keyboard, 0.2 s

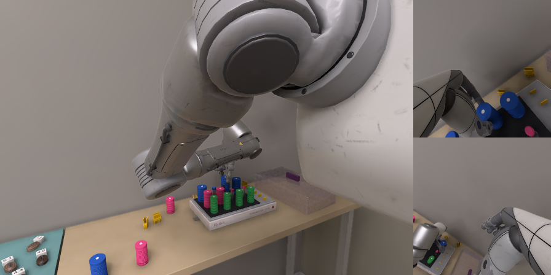R 247 -64 778, 0 100 0, -43 0 90, 104, tips 9 -10 133, 25 112 135, 7 113 135, -11 113 131. L 65 352 866, 0 100 -1, 44 0 -90, 19, tips 14 -26 134, 16 -73 135, 7 -48 68, -12 -47 60. Base. Camera 466, -1 21 98, 100 2 0

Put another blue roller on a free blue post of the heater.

L> f6 x15
